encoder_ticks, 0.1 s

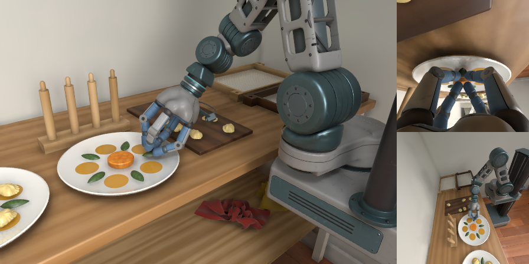R joints -80 89 14 136 -39 18 -110, 405 317 41, 19 57 -80, -49 76 43, 15, tips 0 -20 156, 19 0 157, 0 15 154, -13 0 155. Torso joints 571. Base. Camera -176 720 435, 64 -62 -45, -68 -73 4
1137,3064,2212,3600,1608,2252,802,15,0,-20,156,19,0,157,0,15,154,-13,0,155,571,0,0,2048

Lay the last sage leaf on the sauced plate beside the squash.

1138,3062,2224,3603,1611,2239,791,11,0,-16,156,14,0,154,0,14,154,-13,0,155,571,0,0,2048
